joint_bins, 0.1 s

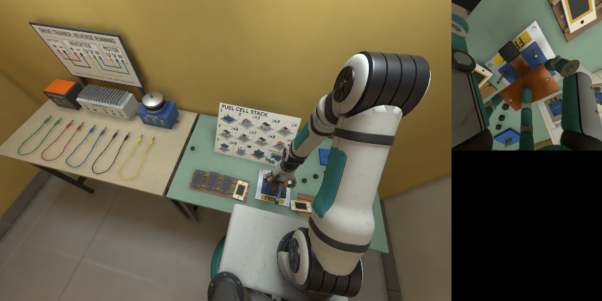R joints -6 37 134 -1 9 7, 402 35 111, 0 0 -100, 100 0 0, 144, tips 0 -119 127, 56 -16 148, 69 95 129, 2 -4 136, -55 -16 148. Torso joints 893. Base. Camera 8 204 963, 50 13 -86, 25 -97 0

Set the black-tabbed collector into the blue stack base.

129 132 125 136 129 119 234 128 128 128 128 128 128 128 128 128 128 128 128 128 128 128 128 128 128 128
